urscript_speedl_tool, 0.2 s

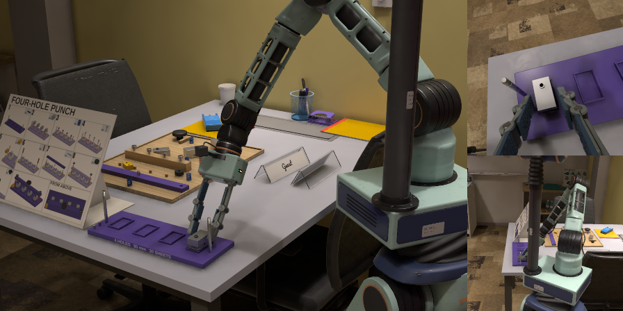R -85 708 1456, -31 83 -46, -84 -2 54, 43. Base. Camera 762, -1 34 94, 100 2 0

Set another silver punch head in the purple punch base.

speedl(in_tool([0.047, 0.007, -0.084, -0.01, -0.02, -0.06]), a=5)
rq_move(176)
set_base([0.000, 0.000, 0.00])
